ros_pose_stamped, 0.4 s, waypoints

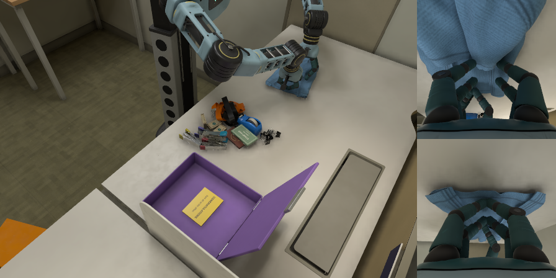R 449 -22 774, 0 42 -91, -100 0 0, 0, tips 18 -5 131, 19 5 131, -19 6 130, -19 -4 131. L 479 55 778, 5 -24 -97, 100 0 5, 33, tips 19 24 131, 19 -25 131, -19 -25 131, -19 25 131. Base. Camera 586 -1025 1563, -29 57 -77, 89 45 0
right_pose: {position: {x: 0.4487, y: -0.0221, z: 0.7737}, orientation: {x: -0.690, y: 0.690, z: 0.153, w: 0.154}}
right_gripper: {position: 0.0000}
right_thumb: {thumb_x: 0.0183, thumb_y: -0.0050, thumb_z: 0.1307}
right_index: {index_x: 0.0186, index_y: 0.0050, index_z: 0.1312}
right_middle: {middle_x: -0.0186, middle_y: 0.0056, middle_z: 0.1305}
right_ring: {ring_x: -0.0186, ring_y: -0.0045, ring_z: 0.1305}
left_pose: {position: {x: 0.4786, y: 0.0548, z: 0.7782}, orientation: {x: 0.702, y: 0.701, z: -0.069, w: 0.104}}
left_gripper: {position: 0.0327}
left_thumb: {thumb_x: 0.0185, thumb_y: 0.0242, thumb_z: 0.1310}
left_index: {index_x: 0.0186, index_y: -0.0247, index_z: 0.1310}
left_middle: {middle_x: -0.0186, middle_y: -0.0246, middle_z: 0.1311}
left_ring: {ring_x: -0.0186, ring_y: 0.0248, ring_z: 0.1310}
base: {forward: 0.0000, left: 0.0000, turn_left: 0.000}

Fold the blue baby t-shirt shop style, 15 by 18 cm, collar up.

right_pose: {position: {x: 0.4488, y: -0.0219, z: 0.7732}, orientation: {x: -0.690, y: 0.690, z: 0.153, w: 0.154}}
right_thumb: {thumb_x: 0.0183, thumb_y: 0.0120, thumb_z: 0.1217}
right_index: {index_x: 0.0186, index_y: -0.0210, index_z: 0.1152}
right_middle: {middle_x: -0.0186, middle_y: -0.0183, middle_z: 0.1164}
right_ring: {ring_x: -0.0186, ring_y: 0.0195, ring_z: 0.1155}
left_pose: {position: {x: 0.4790, y: 0.0551, z: 0.7780}, orientation: {x: 0.702, y: 0.701, z: -0.069, w: 0.104}}
left_gripper: {position: 0.0179}
left_thumb: {thumb_x: 0.0185, thumb_y: 0.0162, thumb_z: 0.1310}
left_index: {index_x: 0.0186, index_y: -0.0169, index_z: 0.1310}
left_middle: {middle_x: -0.0186, middle_y: -0.0168, middle_z: 0.1310}
left_ring: {ring_x: -0.0186, ring_y: 0.0170, ring_z: 0.1310}
base: {forward: 0.0000, left: -0.0001, turn_left: 0.000}
